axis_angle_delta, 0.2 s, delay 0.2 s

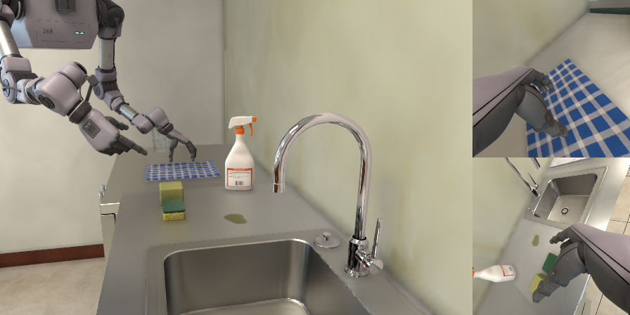R 648 -153 246, -5 88 -46, 82 -23 -53, 71, tips 15 -12 123, 26 103 125, 5 43 74, -11 40 66, -27 38 60. L 279 385 25, 0 0 -100, -64 -77 0, 83, tips 15 2 125, 25 -96 125, 5 -96 125, -15 -96 122, -38 -95 107. Base. Camera 1480 -772 458, -59 77 -25, 79 61 0

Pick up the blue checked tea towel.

right position: 0.0 0.0 0.0; gripper: 7.0; thumb: 0.0 0.0 0.0; index: 0.0 0.1 0.0; middle: 0.0 0.0 0.0; ring: 0.0 0.0 -0.1; little: 0.0 0.0 -0.1
left position: 0.0 -0.1 -4.1; gripper: 8.3; thumb: 0.0 0.0 0.0; index: 0.0 0.0 0.0; middle: 0.0 -0.1 0.0; ring: 0.0 0.1 0.0; little: -0.1 -0.1 0.0
base: 0.0 0.0 0.0
